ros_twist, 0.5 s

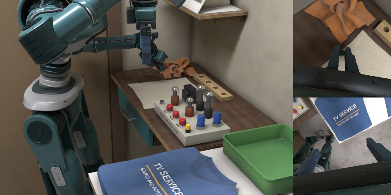R 330 -330 1209, 0 1 -100, 16 -99 -1, 110. L 306 473 867, 31 56 -77, 87 -50 -1, 14. Base. Camera 457 -1409 1567, -10 91 -41, 99 11 -1

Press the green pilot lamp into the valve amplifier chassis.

right_twist: {linear: {x: 0.000, y: 0.000, z: 0.000}, angular: {x: 0.00, y: 0.00, z: 0.00}}
right_gripper: {position: 0.110}
left_twist: {linear: {x: 0.034, y: -0.199, z: 0.029}, angular: {x: -0.01, y: -0.01, z: -0.53}}
left_gripper: {position: 0.000}
cmd_vel: {linear: {x: 0.000, y: 0.000}, angular: {z: 0.000}}
